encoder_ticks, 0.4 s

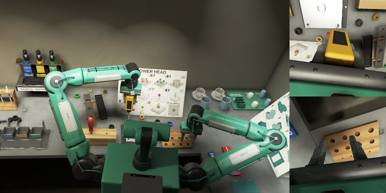R joints 137 63 -112 140 -62 88 -107, 342 -251 115, 1 0 -100, 0 100 0, 50. L joints 139 28 -111 105 132 -86 64, 475 86 231, -1 0 -100, 4 100 0, 42. Torso joints 476. Base. Camera -611 53 1306, 73 -3 -69, 5 -99 9
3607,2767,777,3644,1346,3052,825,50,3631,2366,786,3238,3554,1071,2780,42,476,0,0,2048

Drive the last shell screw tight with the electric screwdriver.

3607,2767,776,3644,1346,3052,825,50,3622,2368,783,3248,3545,1082,2785,32,476,0,0,2048
